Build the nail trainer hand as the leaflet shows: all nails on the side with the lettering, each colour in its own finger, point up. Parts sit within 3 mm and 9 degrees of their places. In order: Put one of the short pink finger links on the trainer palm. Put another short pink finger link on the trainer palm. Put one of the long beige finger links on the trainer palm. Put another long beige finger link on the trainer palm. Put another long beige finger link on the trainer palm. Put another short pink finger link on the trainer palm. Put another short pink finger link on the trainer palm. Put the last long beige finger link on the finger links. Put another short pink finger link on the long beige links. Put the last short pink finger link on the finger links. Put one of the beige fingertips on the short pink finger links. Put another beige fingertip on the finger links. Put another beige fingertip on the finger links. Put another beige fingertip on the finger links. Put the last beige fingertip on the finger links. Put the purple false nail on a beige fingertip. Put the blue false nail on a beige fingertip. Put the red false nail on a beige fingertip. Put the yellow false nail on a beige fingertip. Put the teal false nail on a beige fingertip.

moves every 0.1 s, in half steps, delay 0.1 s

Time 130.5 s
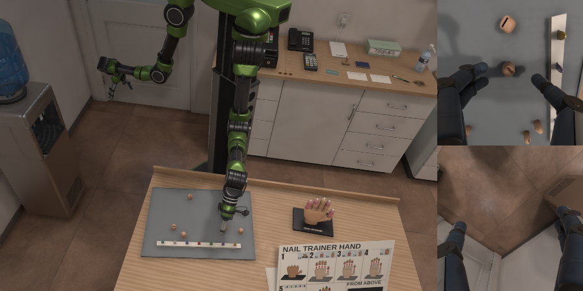C545 R370828687500600500427500432126t500425646i512574647m488574647e440764652 L528815446500600501469501405057t500538646i512463647m488463647e542767548

L504528501t500488500i500512500m500512500
L503526499t500488500i500513500m500512500
L502518501t500487500i500513500m500512500
L502510501t500497499i500502499m500502499
L502504501t500492497i500507498m500507498
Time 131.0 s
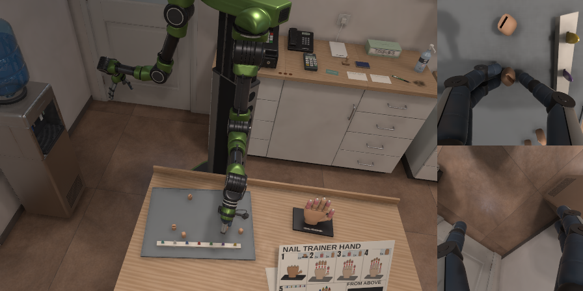C545 R370828687500600500427500432126t500425646i512574647m488574647e440764652 L529821446500600499469499405021t500519646i512481647m488481647e542767549

Lt500498500i500502500m500502500
Lt500493498i500506499m500505499
Lt500488496i500509497m500509497
Lt500484492i500513495m500512495
Lt500486493m500512495
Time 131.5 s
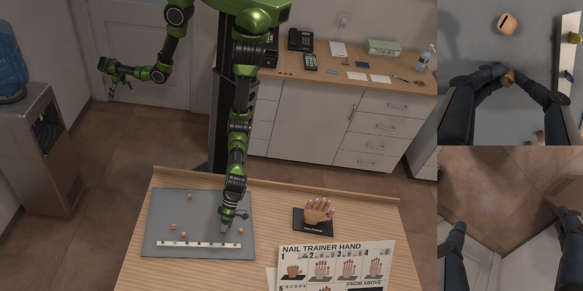C545 R370828687500600500427500432126t500425646i512574647m488574647e440764652 L529822446500600499469499405010t500513644i512486646m488485646e542767549

Li500513495m500513495
Lt500487495
L502494501
L502488501
L503478499
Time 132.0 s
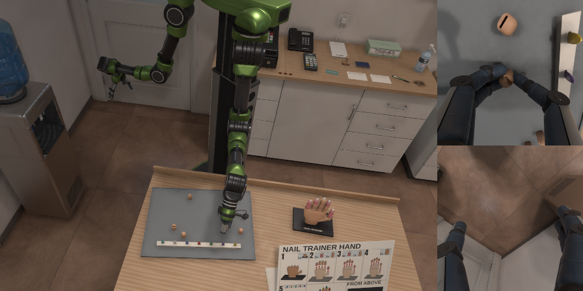C545 R370828687500600500427500432126t500425646i512574647m488574647e440764652 L529822446500600499469499405008t500511644i512487646m488486646e542767549

L506474499
L513468495
L523464492500502500500
L542456485501506498500
L562446480503510499500
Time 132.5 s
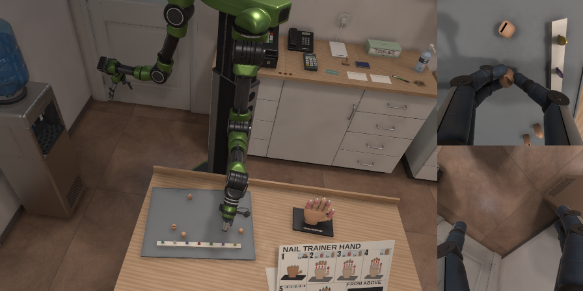C545 R370828687500600500427500432126t500425646i512574647m488574647e440764652 L530816445500600499469499405008t500512644i512487646m488486645e542767548

L586436477503514499500
L608430477502516501500
L627426481500520500500
L641424483501522498500
L648422486501524498500
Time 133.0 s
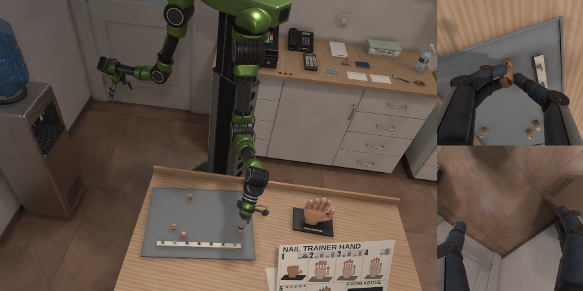C545 R370828687500600500427500432126t500425646i512574647m488574647e440764652 L549803441500600500459500409008t500512644i512487646m488486645e546766541

L652422491503524499500
L654424499503524499500
L653426504503524499500
L653432511501526498500
L651440517501526498500
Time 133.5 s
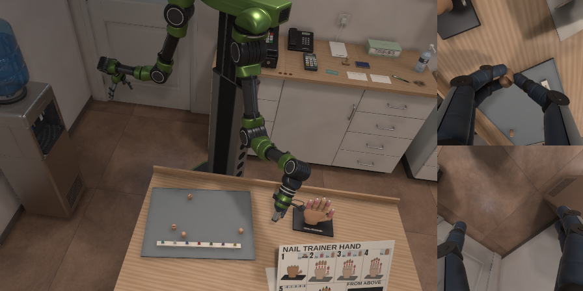C545 R371828687500600500427500432126t500425646i512574647m488574647e440764652 L582786440501600501443501418008t500512644i512487646m488486645e559760528

L651456524501524498500
L649470530501524498500
L648484536501524498500
L642490540501524498500
L630496541501520498500
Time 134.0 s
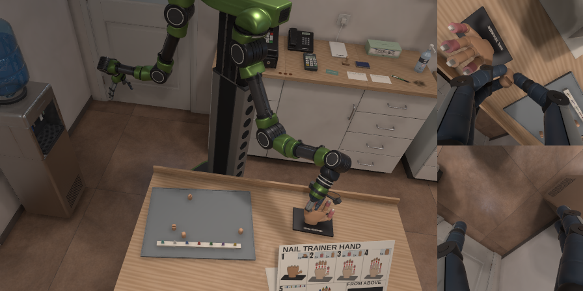C545 R371828687500600500427500432126t500425646i512574647m488574647e440764652 L615777445502600502429502430008t500512644i512487646m488486645e577751520

L616498539501518498500
L594500536499514497500
L575502532499510497500
L549516527499508497500
L530534523501506498500
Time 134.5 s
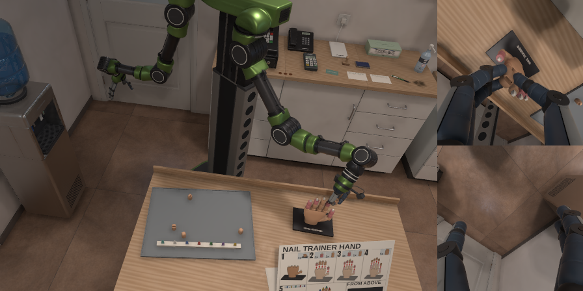C545 R371828687500600500427500432126t500425646i512574647m488574647e440764652 L639777453503600501420503440008t500512644i512487646m488486645e590743520

L513550516
L505558511502502501500
L499554504
L499542504
L499524502
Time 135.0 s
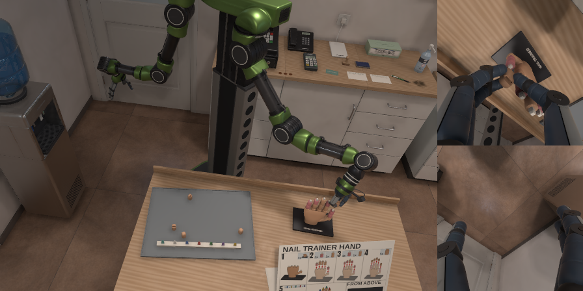C545 R371828687500600500427500432126t500425646i512574647m488574647e440764652 L643787456503600502419504442008t500512644i512487646m488486645e591744521

L501510503
hold
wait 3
L499498502
L498498503
hold
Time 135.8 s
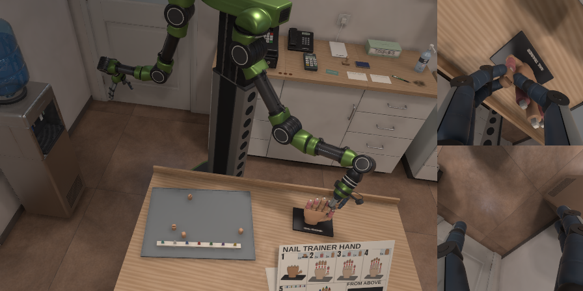C545 R371828687500600500427500432126t500425646i512574647m488574647e440764652 L642790456503600502419504442008t500512644i512487646m488486645e591744522

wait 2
L499498502
L497500501499500497500
L497502501501500496500
L496506499
L497510501i500511496m500513495
